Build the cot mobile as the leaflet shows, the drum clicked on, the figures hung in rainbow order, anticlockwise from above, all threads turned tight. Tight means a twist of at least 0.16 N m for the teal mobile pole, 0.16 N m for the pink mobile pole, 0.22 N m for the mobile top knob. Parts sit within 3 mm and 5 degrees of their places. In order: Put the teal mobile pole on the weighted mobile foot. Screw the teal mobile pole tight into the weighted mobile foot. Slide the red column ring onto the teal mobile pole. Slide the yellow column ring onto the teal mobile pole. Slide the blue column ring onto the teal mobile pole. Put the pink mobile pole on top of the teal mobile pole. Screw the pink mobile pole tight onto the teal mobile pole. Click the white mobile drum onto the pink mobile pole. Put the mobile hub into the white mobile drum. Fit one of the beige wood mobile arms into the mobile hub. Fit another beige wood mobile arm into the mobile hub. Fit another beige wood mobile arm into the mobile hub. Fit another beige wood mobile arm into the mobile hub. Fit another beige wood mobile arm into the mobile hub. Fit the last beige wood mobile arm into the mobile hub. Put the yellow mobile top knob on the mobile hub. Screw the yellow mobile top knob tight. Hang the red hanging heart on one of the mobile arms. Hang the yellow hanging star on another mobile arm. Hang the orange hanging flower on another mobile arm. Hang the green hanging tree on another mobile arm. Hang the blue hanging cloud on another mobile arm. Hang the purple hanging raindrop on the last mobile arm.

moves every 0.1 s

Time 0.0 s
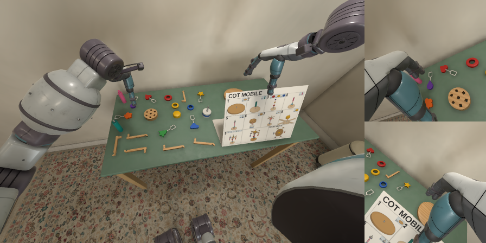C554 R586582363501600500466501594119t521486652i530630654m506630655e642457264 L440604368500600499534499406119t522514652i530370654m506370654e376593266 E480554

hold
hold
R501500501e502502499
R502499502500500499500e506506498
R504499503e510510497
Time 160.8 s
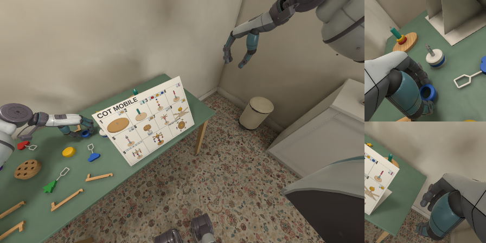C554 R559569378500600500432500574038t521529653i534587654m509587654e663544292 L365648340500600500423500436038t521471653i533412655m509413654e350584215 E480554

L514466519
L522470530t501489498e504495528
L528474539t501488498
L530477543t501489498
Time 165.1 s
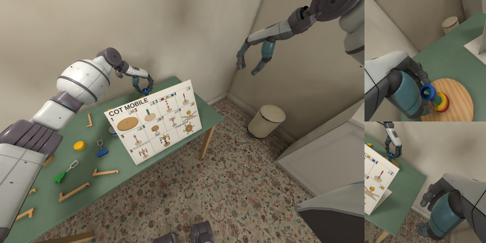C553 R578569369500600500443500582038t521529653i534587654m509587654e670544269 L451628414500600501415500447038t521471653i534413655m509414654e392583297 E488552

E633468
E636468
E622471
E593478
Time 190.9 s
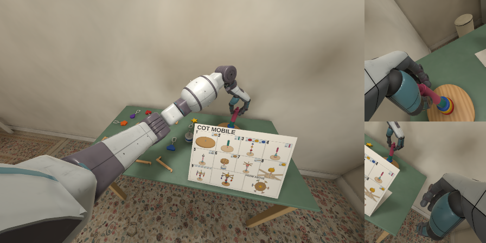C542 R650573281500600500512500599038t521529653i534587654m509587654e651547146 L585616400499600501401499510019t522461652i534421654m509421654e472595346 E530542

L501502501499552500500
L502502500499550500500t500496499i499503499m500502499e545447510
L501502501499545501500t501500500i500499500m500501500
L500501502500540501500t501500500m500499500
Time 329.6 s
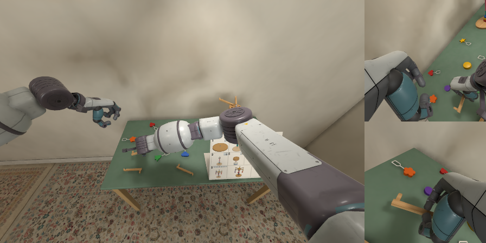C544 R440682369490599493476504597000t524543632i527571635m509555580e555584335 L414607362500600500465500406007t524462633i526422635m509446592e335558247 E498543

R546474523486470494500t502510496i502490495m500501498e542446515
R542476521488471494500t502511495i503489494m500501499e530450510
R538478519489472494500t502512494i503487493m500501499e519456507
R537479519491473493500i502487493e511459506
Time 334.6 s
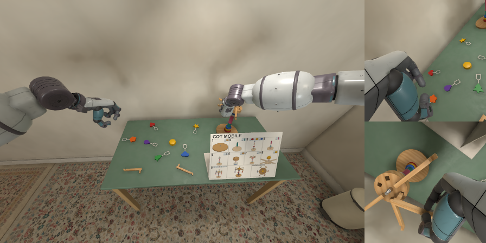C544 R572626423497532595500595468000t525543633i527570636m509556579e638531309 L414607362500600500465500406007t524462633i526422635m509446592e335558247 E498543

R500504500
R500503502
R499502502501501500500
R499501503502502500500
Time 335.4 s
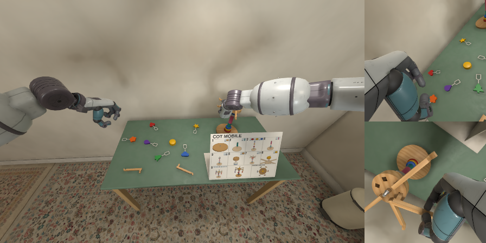C544 R572628424499523597498597477000t524543633i527570636m509556579e639536309 L414607362500600500465500406007t524462633i526422635m509446592e335558247 E498543

R502506497514499503500t502508496i502491495
R501507497511499502500t502510496i502490495
R501506498508500501500t502511495i502489494
R499504499
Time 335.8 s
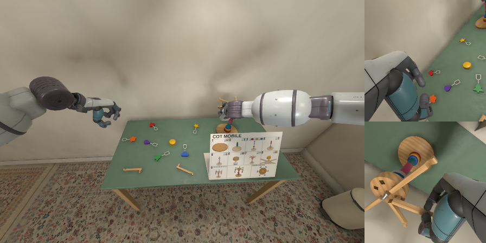C544 R572629423498508600495600492000t525543633i527570636m509556579e643544305 L414607362500600500465500406007t524462633i526422635m509446592e334558247 E498543

R499507499t501509496i501492496
R500505500t501506497i501494497
R501505500
hold
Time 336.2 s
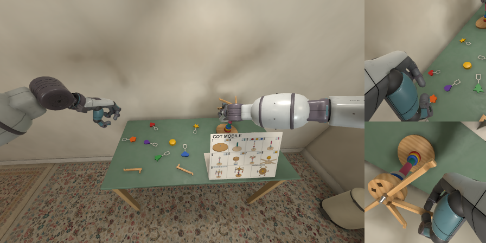C544 R572631423498507600495600493000t525543633i527570636m509556579e643546305 L414607362500600500465500406007t524462633i526422635m509446592e335558247 E498543

R500502500
hold
hold
hold
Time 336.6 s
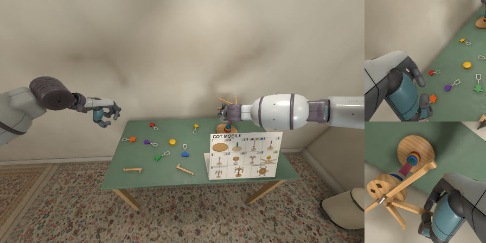C544 R572632423498507600495600493000t525543633i527570636m509556579e643547305 L414607362500600500465500406007t524462633i526422635m509446592e335558247 E498543

R499500503500503500500t501506498
R498500506500507500500t501505498i501495498
R496500512500513501500t501504498i501496498e480501520
R496500517500518500500t501503499m500500501
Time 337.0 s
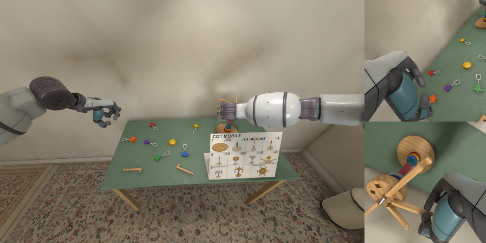C544 R572632426510507599494600494000t525543633i527570636m509556579e639547309 L414607362500600500465500406007t524462633i526422635m509446592e334558247 E498543

R496500521500522500500m500499502
R498500522500523500500m500499503
R500500522500524500500
R502500521500524500500t500504498m500500501
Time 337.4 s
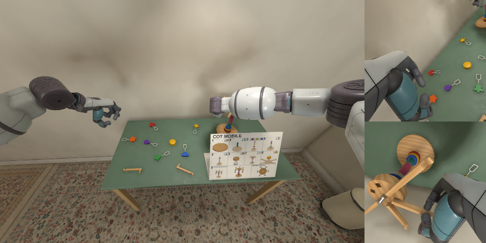C544 R573632434541507591492600496000t525543633i527570636m509555581e625550321 L414607362500600500465500406007t524462633i526422635m509446592e335558247 E498543

R503500520500523500500m500500499
R505500520500523500500i500497498
R506501520500523500500
R508501519500523500500i501496498e457508520
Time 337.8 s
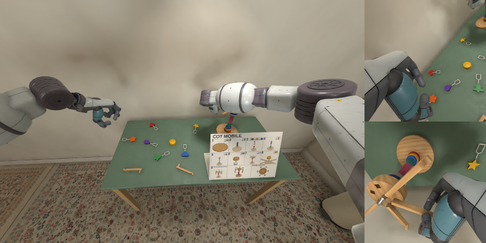C544 R577632442567506574492600499000t524543633i527571636m509555580e609554330 L414607362499600500465500406007t524462633i526422635m509446592e335558247 E498543

R509500518500522501500
R509499516500521501500
R508500512500516500500
R505500507500510500500
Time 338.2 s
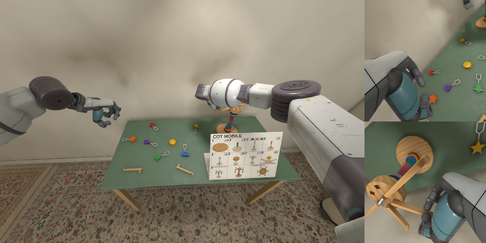C544 R581631447583507555491600501000t524543633i528571636m509555580e593558336 L414607362500600500465500406007t524462633i526422635m509446592e335558247 E498543

R503500503500505500500
hold
hold
hold
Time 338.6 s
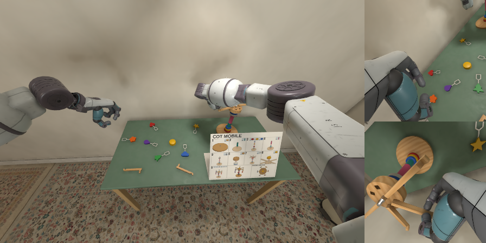C544 R581631447585507552491600501000t524543633i528571636m509555580e590559336 L414607362500600500465500406007t524462633i526422635m509446592e335558247 E498543

Rt501503499i500497499 L500495500
R500499501t500501500i500499500 L500488500
Rt500499500i500501500 L500476500
R500499500 L500468499
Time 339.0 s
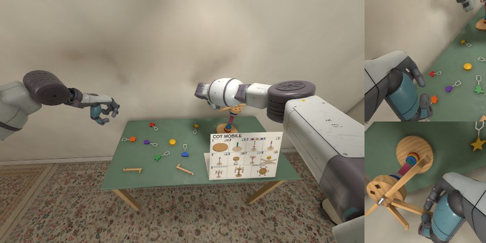C544 R582631447585507552491600501001t524542633i527572636m509555580e590558336 L414601362500600500465500406007t524462633i526422635m509446592e335557247 E498543

Rt500499499i500501499 L500464499
R499500499t500499500 L500466499
R495500497t500497500i500503500 L500474500
R490500494t500495500i499507500m500499504 L500484501
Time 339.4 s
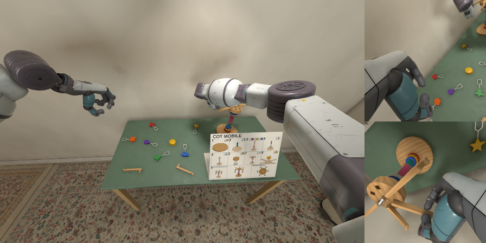C544 R580631447585507552491600501004t524540633i527574636m509555581e590558336 L414588362500600500465500406007t524462633i526422635m509446592e335555249 E498543

R481500489t500496500i499506500m500500507 L500493501
R473500484499499501500t500499500m500500508
R465503478497497504500m500500507e502495500
R461507474496495507500m499500505e506495498
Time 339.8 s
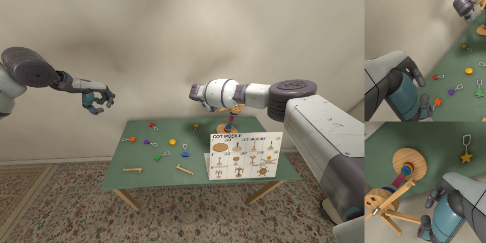C544 R571632441584509553489599500009t524538633i526579636m509554589e591558336 L414587362500600500465500406007t524462633i526422635m509446592e335555249 E498543

R458510471494493509500i500499500
R456513470493491511500m500500502
R455515469492490512500
R454515469492490512500
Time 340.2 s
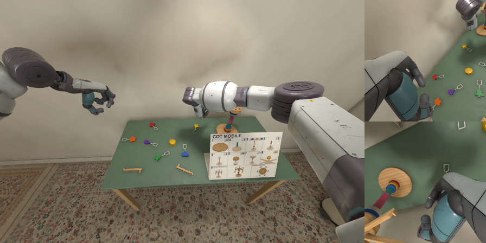C544 R550638428573528562474596487008t524538633i526578636m509554593e594558335 L414588362500600500465500406007t524462633i526422635m509446592e335555250 E498543

R453515469491490512500e504504498
R454515469491490511500e501504499
R454514469490490511500e499506500
R454515469490490511500e498510500
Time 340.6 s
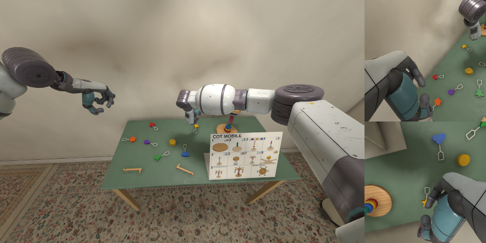C544 R531645415558546567463588471008t524538633i526578636m509554593e595560335 L414588362500600500465500406007t524462633i526422635m509446592e335555250 E498543

R455516469490490510500e495511500
R455515470489490510500e493512500
R454515470489490510500e490512501
R453516470489490510500
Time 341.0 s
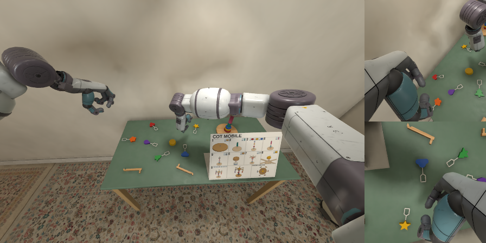C544 R511652402542563566457577453008t524538633i526578636m509554593e592565335 L414587362500600500465500406007t524462633i526422635m509446592e335555250 E498543

R454516470489490509500
R455515471488490509500
R454515471488489509500
R454516471488490508500e478516502
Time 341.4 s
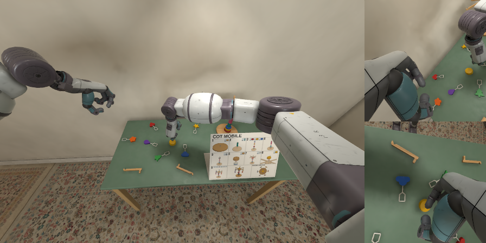C544 R492658390524577559457563436008t524538633i526578636m509554593e586572335 L414587362500600500465500406007t524462633i526422635m509446592e335555250 E498543

R454515471488490507500e475515502
R454516471487490507500e473517501
R454516472487490507500
R454516472487490507500
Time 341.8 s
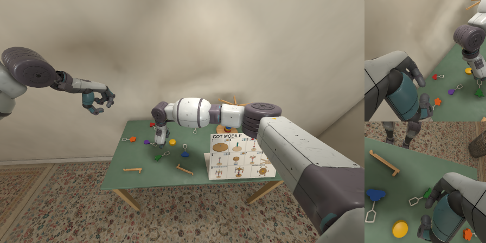C544 R473665378509588547462547420008t524538633i526578636m509554593e575578336 L414587362500600500465500406007t524462633i526422635m509446592e335555250 E498543

R454516472487489506500
R454517471487490505500
R454516472487490505500e459518496
R454516472487490505500e456517494
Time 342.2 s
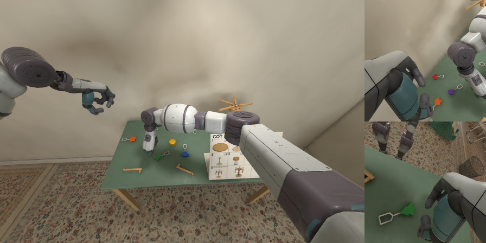C544 R456671367499595532470530410008t524538633i526578636m509554593e560587334 L414587362499600500465500406007t524462633i526422635m509446592e335555250 E498543

R453516472487490504500e452518492
R453517472487490504500e447519488
R453517472487490503500e443518485
R453516473487490503500e439514482
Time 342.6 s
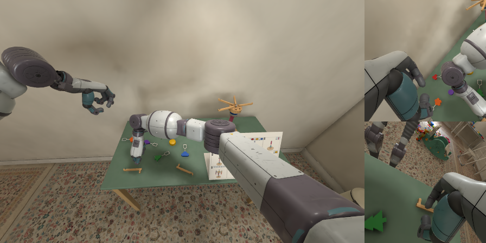C544 R434679354489599510484509402008t524538633i526578636m509554593e539594330 L414587362499600500465500406007t524462633i526422635m509446592e335555250 E498543

R454517472487490502500e435512479
R457516474488491502500e434508476
R467510481491493501500
R479507487495496501500
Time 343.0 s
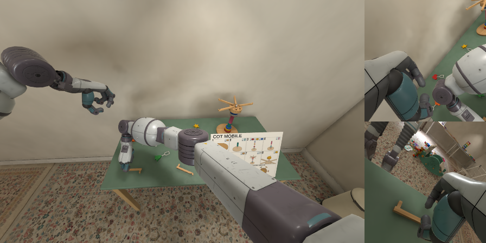C544 R419684343487599493495492400008t524538633i526578636m509554593e513598320 L414587362500600500465500406007t524462633i526422635m509446592e335555250 E498543

R491504494498498500500
hold
R500500501 L501500500
hold
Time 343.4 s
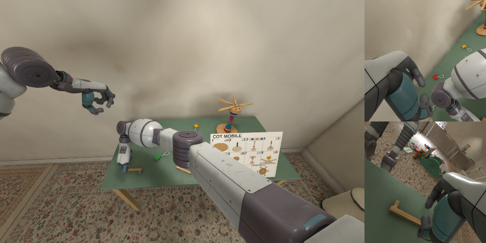C544 R417685342487599492497491400008t524538633i526578636m509554593e507598318 L414587362500600500465500406007t524462633i526422635m509446592e335555249 E498543

hold
hold
hold
hold
R500500501
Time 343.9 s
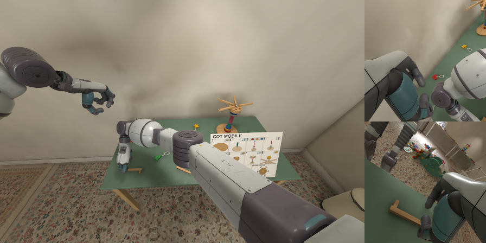C544 R417685342487599492497491400008t524538633i526578636m509554593e508598318 L414587362500600500465500406007t524462633i526422635m509446592e335555249 E498543

hold
R499500500
hold
hold
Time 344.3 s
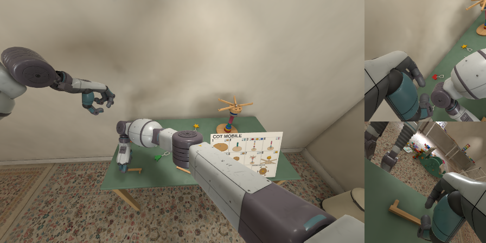C544 R417685342487599492497491400008t524538633i526578636m509554593e507598318 L414587362500600500465500406007t524462633i526422635m509446592e335555249 E498543

R505507501
R510515501
R514525501
R514528501
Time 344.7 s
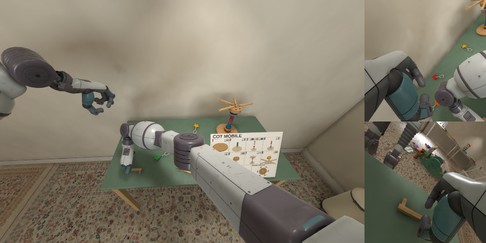C544 R421692343487599492496491400008t524538633i526578636m509554593e508600317 L414587362500600500465500406007t524462633i526422635m509446592e335555249 E498543

R510525501
R504517501
R500510500
R500506500
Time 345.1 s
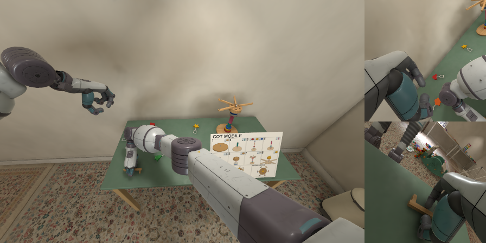C544 R423698343487599492496491400008t524538633i526578636m509554593e506603314 L414587362500600500465500406007t524462633i526422635m509446592e335555249 E498543

hold
R500501500
hold
Rt500500501
hold
Rt500502501i500496500
